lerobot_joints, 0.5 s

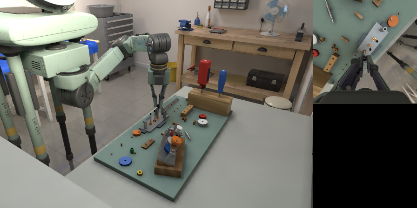R joints -99 106 62 125 -119 -102 21, 510 179 952, 0 0 -100, -81 -59 0, 8. Torso joints 574. Base. Camera 941 -519 1384, -47 75 -47, 84 54 1
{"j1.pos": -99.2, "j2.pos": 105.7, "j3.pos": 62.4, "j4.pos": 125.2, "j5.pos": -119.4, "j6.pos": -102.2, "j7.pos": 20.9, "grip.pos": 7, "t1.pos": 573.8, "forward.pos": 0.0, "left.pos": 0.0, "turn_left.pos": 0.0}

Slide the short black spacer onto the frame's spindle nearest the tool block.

{"j1.pos": -99.3, "j2.pos": 104.8, "j3.pos": 63.4, "j4.pos": 126.2, "j5.pos": -118.2, "j6.pos": -101.6, "j7.pos": 20.6, "grip.pos": 0, "t1.pos": 573.8, "forward.pos": 0.0, "left.pos": 0.0, "turn_left.pos": 0.0}
